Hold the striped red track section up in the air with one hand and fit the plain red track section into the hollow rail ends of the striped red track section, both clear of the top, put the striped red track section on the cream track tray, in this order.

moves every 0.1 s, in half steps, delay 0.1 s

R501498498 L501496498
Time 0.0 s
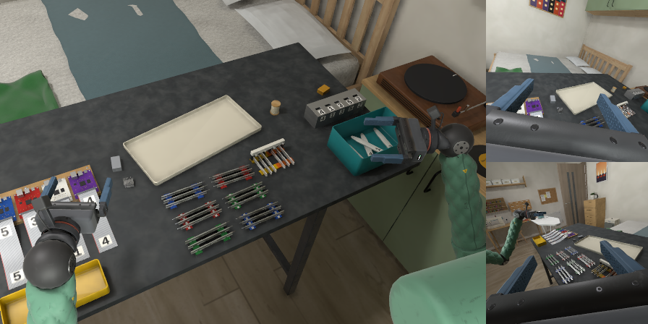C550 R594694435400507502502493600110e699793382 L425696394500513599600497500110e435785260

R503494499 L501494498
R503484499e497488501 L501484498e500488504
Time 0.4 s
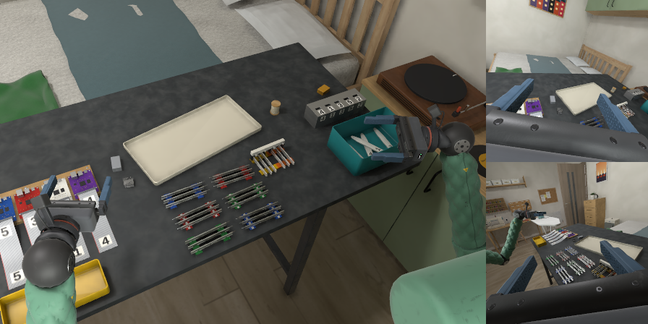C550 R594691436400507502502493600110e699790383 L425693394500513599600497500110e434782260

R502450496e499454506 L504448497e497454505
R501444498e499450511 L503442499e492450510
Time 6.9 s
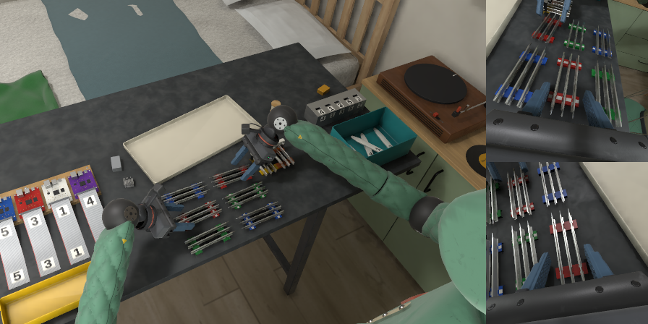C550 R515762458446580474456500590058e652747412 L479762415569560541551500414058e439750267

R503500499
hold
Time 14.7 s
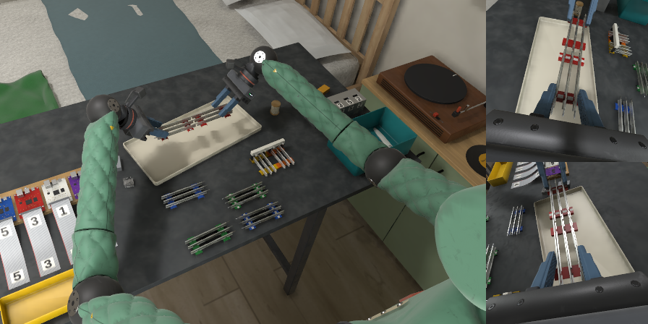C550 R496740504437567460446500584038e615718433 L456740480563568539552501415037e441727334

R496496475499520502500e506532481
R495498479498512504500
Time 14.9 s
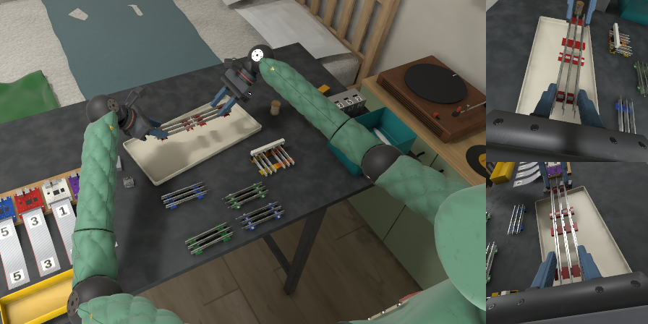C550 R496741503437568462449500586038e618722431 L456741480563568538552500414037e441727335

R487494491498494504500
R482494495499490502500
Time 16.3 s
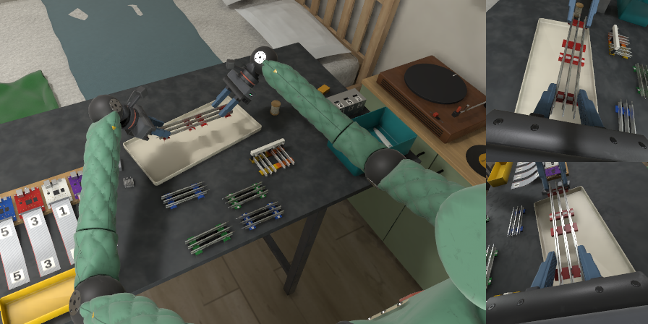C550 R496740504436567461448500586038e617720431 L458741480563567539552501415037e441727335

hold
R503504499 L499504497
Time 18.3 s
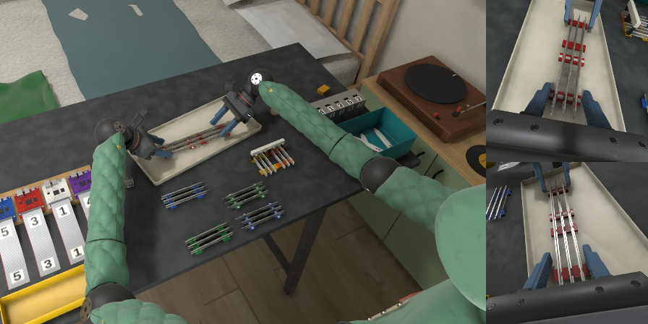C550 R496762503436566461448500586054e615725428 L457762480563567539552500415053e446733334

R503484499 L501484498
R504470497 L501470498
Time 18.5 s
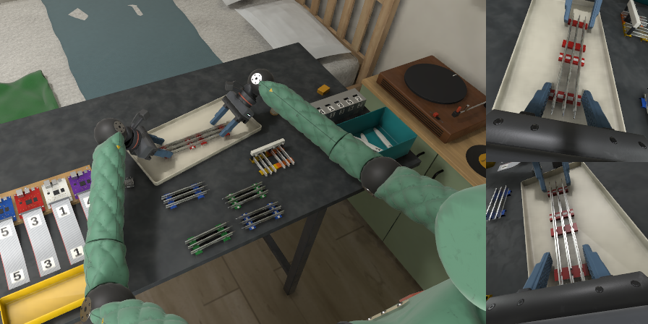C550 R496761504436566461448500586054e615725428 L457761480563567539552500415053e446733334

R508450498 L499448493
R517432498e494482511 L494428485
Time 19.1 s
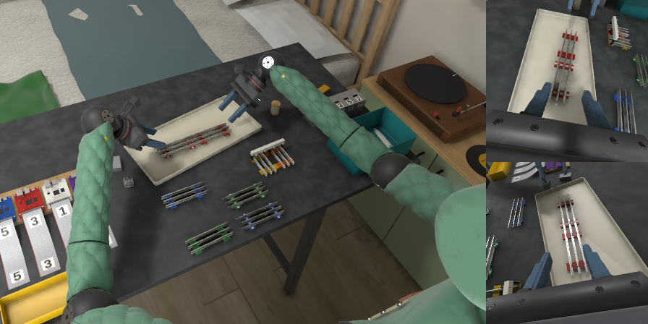C550 R506741504436567462449500586054e625723431 L451741471563567539552501415057e437729326

R542454503 L477454462
R527472501 L487470477
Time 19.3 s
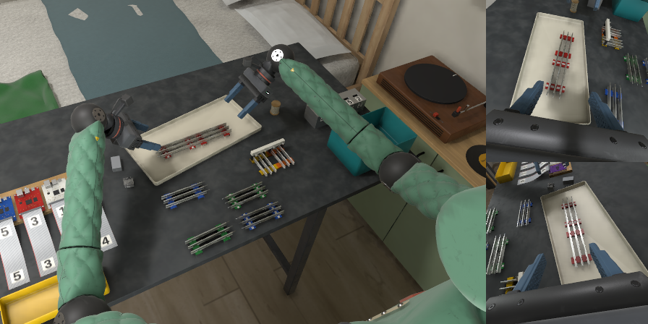C550 R511736504436567462449500586080e629723432 L449736467563567539552501415079e435728323

R513486501 L496484491
hold
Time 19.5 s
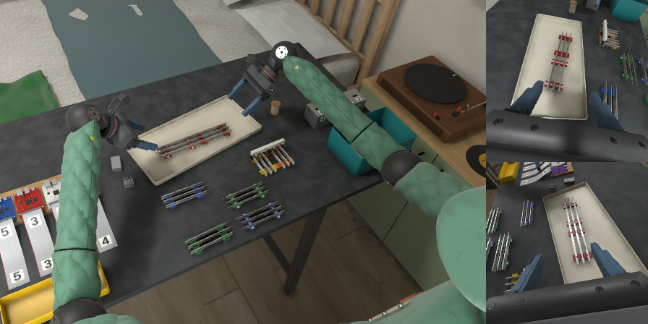C550 R512734504436566461448500586080e630722432 L448734466563567539552501415079e434728322

R503496499
hold
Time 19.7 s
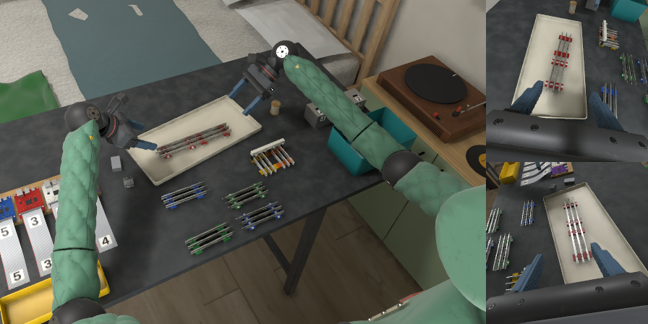C550 R512734504436566461448500586080e630722432 L448734466563567539552500415079e434728322

hold
hold
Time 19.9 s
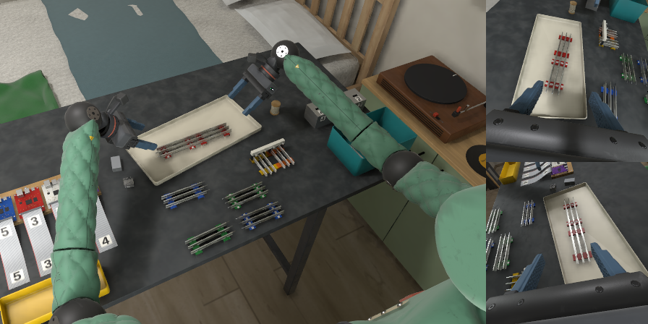C550 R512734504436566461448500586080e630722432 L448734466563567539552500415079e434728322

hold
L504496497
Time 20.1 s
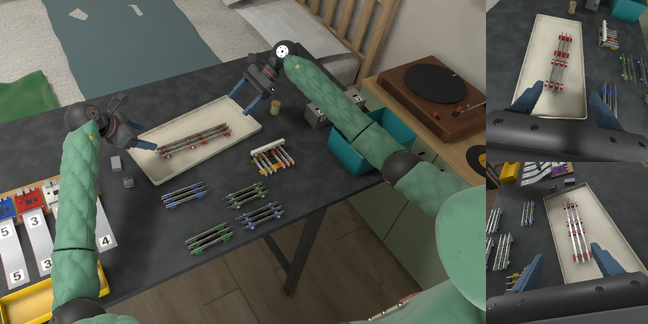C550 R512734504436566461448500586080e630722432 L448734466563567539552500415079e434728322

hold
hold
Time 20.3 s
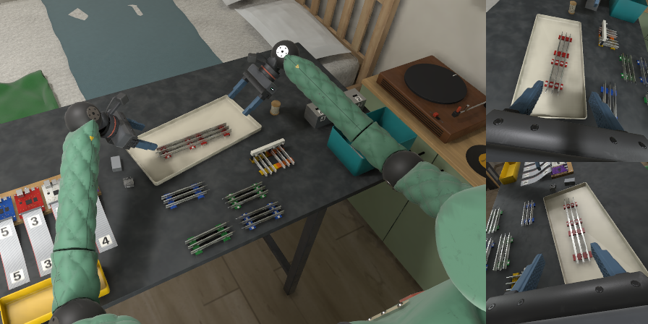C550 R512734504436566461448500586080e630722432 L448734465563567539552500415079e434728322

hold
hold
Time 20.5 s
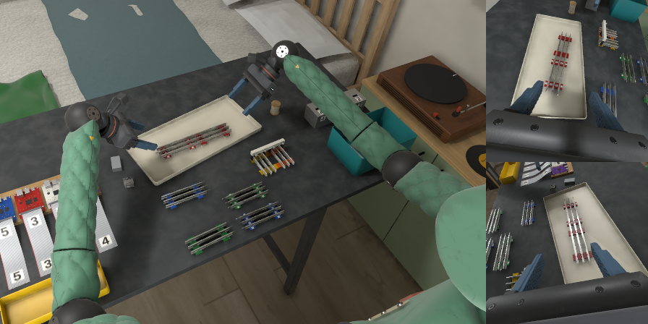C550 R512734504436566461448500586080e630722432 L448734465563567539552500415079e434728322

done
